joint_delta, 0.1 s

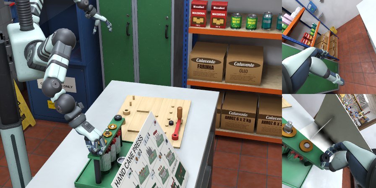R joints 153 49 -100 83 -57 -4 -12, 164 -734 166, 1 0 -100, 69 -72 0, 24, tips 12 20 104, 20 57 105, 5 57 104, -8 34 55. L joints 151 53 44 118 60 0 -31, 489 274 247, 0 0 -100, -100 0 0, 81, tips 13 10 103, 18 -89 104, 3 -89 105, -11 -90 102. Torso joints 785. Base. Camera -88 -1902 1013, 31 83 -47, 93 -36 -3

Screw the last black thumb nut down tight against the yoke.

R419402596616705547738482t506539481i498482493m499484493r500500498 L498497500498499500500500 B500500500
